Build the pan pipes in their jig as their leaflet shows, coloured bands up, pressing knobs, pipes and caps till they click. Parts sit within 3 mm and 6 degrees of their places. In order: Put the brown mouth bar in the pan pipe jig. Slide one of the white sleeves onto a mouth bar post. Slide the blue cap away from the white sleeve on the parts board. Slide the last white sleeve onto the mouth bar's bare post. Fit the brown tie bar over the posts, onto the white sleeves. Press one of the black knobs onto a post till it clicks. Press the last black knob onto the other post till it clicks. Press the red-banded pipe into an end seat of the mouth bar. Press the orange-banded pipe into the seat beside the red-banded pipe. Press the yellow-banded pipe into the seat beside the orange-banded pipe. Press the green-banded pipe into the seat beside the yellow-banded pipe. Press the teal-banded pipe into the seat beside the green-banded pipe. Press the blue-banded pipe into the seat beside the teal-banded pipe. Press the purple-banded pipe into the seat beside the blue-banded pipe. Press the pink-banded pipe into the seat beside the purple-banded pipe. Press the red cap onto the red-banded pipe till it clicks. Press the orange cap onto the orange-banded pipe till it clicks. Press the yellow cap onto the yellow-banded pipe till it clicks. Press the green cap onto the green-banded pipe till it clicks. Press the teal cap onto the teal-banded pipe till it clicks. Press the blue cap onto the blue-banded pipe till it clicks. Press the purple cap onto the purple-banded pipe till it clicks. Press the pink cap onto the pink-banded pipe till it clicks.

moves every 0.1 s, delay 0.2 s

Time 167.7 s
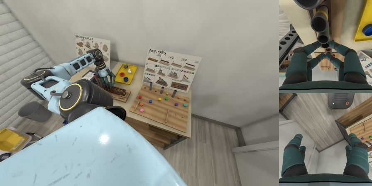C553 R601564226500600500439500579112t519434631i519566631m481566631r481434631e584513151 L445631372526595483545504589014t518514630i519484631m481495627r481505627e407568310 E552553

Lt500473485m500530477r500470477
Li500543468m500531476r500469476
hold
L500501499
L500504498
L501507498
L501510498
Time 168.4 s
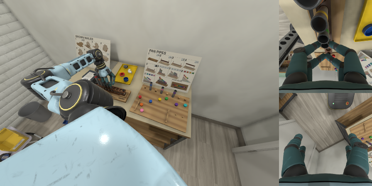C553 R601564226500600500439500579112t519434631i519566631m481566631r481434631e584513151 L445631372526595483545504589013t518514630i519484631m481495627r481505627e407568310 E552553

L500512499e501505499
L499511499500500500500
Lt500471483m500531475r500469475
hold
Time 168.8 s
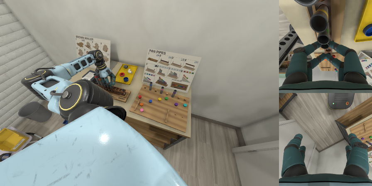C553 R601564226500600500439500579112t519434631i519566631m481566631r481434631e584513152 L445632373525595484545503589013t518514630i519485630m481495627r481505627e407568311 E552553

Li500543468m500532474r500468474
hold
L499507499t500484493i500526487m500518489r500482489
L499502500t501500500i500501500m500499500r500501500
L498499500t500502500i500498500m500498500r500502500
L499498500t500504500i500496500m500496500r500504500
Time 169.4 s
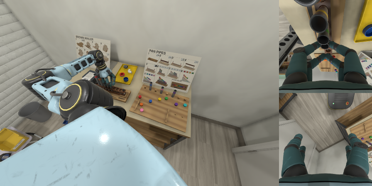C553 R601564226500600500439500579112t519434631i519566631m481566631r481434631e584513152 L445632373525596484545503589013t518514629i519485630m481495627r481505627e407568311 E552553

L499497499t500509500i500492500m500488501r500512501
L500496498t500511501i500490500m500486502r500514502
L500490498t500506501i500494500m500487503r500514503
L500482498i500498500m500491502
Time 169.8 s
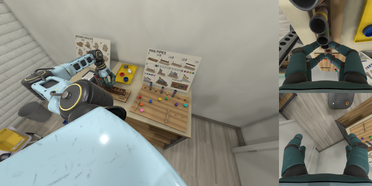C553 R601564226500600500439500579112t519434631i519566631m481566631r481434631e584513151 L445632372525595483545504589023t518519630i519480631m481490628r481510628e407568309 E552553

L507478499m500494502r500506502
L519479501500501500500r500503501e503498507
L538484503501502501500e508497516
L558490505501503501500r500501500e514493527
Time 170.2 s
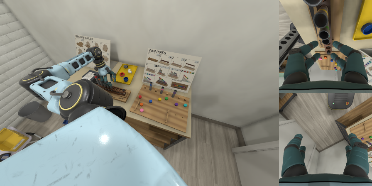C553 R601564226500600500439500579112t519434631i519566631m481566631r481434631e584513151 L446627372526595483545504589035t518525631i519474631m481477630r481523631e407567309 E552553

L572496505502505502500e521488537
L579500506503506502500e528485543
L582503506504507502500e535479546
L582505506504507502500e543470549
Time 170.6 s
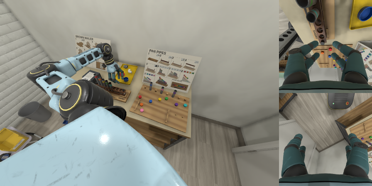C553 R601564226500600500439500579112t519434631i519566631m481566631r481434631e584513151 L463623374523596483548504588034t518525631i519475631m481476631r481525631e411565318 E552553

L581507505504507501500
L582510504503507501500
L580512504503506500500
L577514505503505500500
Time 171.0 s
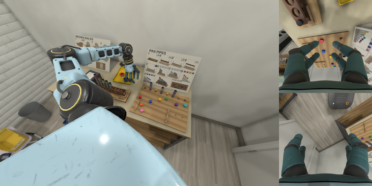C553 R601564226500600500439500579112t519434631i519566631m481566631r481434631e584513151 L492625376518597485556502583034t518525631i519475631m481475631r481525631e426555335 E552553

L566514504
L550512503
L531508501
L515504500
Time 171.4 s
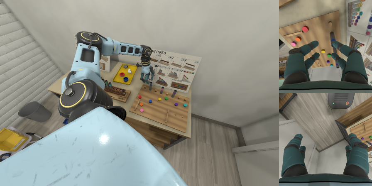C553 R601564226500600500439500579112t519434631i519566631m481566631r481434631e583513151 L518630378516598486561502579034t518525631i519475631m481475631r481525631e450549346 E552553

hold
hold
hold
hold
